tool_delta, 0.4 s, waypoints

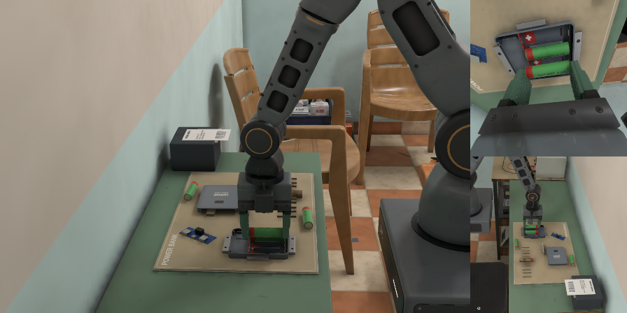R 35 566 974, 0 100 0, 100 0 -8, 64. Base. Camera 620, -1 40 92, 100 4 0

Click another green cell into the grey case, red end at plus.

R495501509500499501490 B501500500
